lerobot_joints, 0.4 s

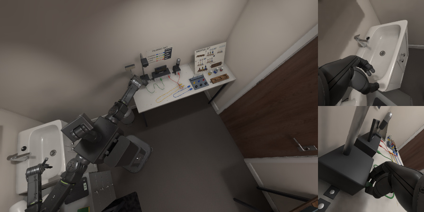R joints 66 85 -125 62 73 -51 137, 197 -750 866, 8 -9 -99, -71 -71 1, 11, tips 9 26 104, 20 49 105, 4 51 105, -8 36 47, -18 35 43. L joints 74 100 -81 135 65 -69 60, 362 385 1073, -18 -7 -98, -92 -33 19, 26, tips 13 -20 104, 20 -59 105, 5 -59 105, -9 -34 56, -18 -33 50. Torso joints 829. Base. Camera -374 -70 2239, 19 -34 -92, -87 -50 1
{"right_j1.pos": 65.9, "right_j2.pos": 85.3, "right_j3.pos": -125.2, "right_j4.pos": 62.4, "right_j5.pos": 73.0, "right_j6.pos": -50.8, "right_j7.pos": 136.6, "right_grip.pos": 14, "right_thumb_x.pos": 9.4, "right_thumb_y.pos": 26.4, "right_thumb_z.pos": 104.1, "right_index_x.pos": 20.4, "right_index_y.pos": 49.2, "right_index_z.pos": 104.8, "right_middle_x.pos": 4.4, "right_middle_y.pos": 50.7, "right_middle_z.pos": 105.4, "right_ring_x.pos": -8.1, "right_ring_y.pos": 36.2, "right_ring_z.pos": 47.2, "right_little_x.pos": -18.2, "right_little_y.pos": 34.7, "right_little_z.pos": 43.2, "left_j1.pos": 74.2, "left_j2.pos": 99.9, "left_j3.pos": -81.1, "left_j4.pos": 134.6, "left_j5.pos": 64.9, "left_j6.pos": -69.3, "left_j7.pos": 60.1, "left_grip.pos": 32, "left_thumb_x.pos": 12.6, "left_thumb_y.pos": -20.1, "left_thumb_z.pos": 104.1, "left_index_x.pos": 20.1, "left_index_y.pos": -58.8, "left_index_z.pos": 105.1, "left_middle_x.pos": 5.1, "left_middle_y.pos": -58.8, "left_middle_z.pos": 104.9, "left_ring_x.pos": -8.6, "left_ring_y.pos": -33.9, "left_ring_z.pos": 55.5, "left_little_x.pos": -18.2, "left_little_y.pos": -32.5, "left_little_z.pos": 50.2, "t1.pos": 829.1, "forward.pos": 0.0, "left.pos": 0.0, "turn_left.pos": 0.0}

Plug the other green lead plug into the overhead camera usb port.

{"right_j1.pos": 66.1, "right_j2.pos": 85.7, "right_j3.pos": -124.8, "right_j4.pos": 62.8, "right_j5.pos": 72.6, "right_j6.pos": -51.3, "right_j7.pos": 133.6, "right_grip.pos": 16, "right_thumb_x.pos": 9.2, "right_thumb_y.pos": 24.9, "right_thumb_z.pos": 104.1, "right_index_x.pos": 20.1, "right_index_y.pos": 50.8, "right_index_z.pos": 104.9, "right_middle_x.pos": 4.4, "right_middle_y.pos": 52.1, "right_middle_z.pos": 105.5, "right_ring_x.pos": -8.2, "right_ring_y.pos": 35.5, "right_ring_z.pos": 46.8, "right_little_x.pos": -17.7, "right_little_y.pos": 33.9, "right_little_z.pos": 43.9, "left_j1.pos": 74.2, "left_j2.pos": 99.9, "left_j3.pos": -81.1, "left_j4.pos": 134.6, "left_j5.pos": 64.9, "left_j6.pos": -69.3, "left_j7.pos": 60.1, "left_grip.pos": 33, "left_thumb_x.pos": 12.6, "left_thumb_y.pos": -19.5, "left_thumb_z.pos": 104.2, "left_index_x.pos": 20.1, "left_index_y.pos": -58.8, "left_index_z.pos": 104.8, "left_middle_x.pos": 5.0, "left_middle_y.pos": -58.7, "left_middle_z.pos": 104.9, "left_ring_x.pos": -8.6, "left_ring_y.pos": -33.9, "left_ring_z.pos": 55.5, "left_little_x.pos": -18.0, "left_little_y.pos": -32.5, "left_little_z.pos": 50.3, "t1.pos": 829.1, "forward.pos": 0.0, "left.pos": 0.0, "turn_left.pos": 0.0}
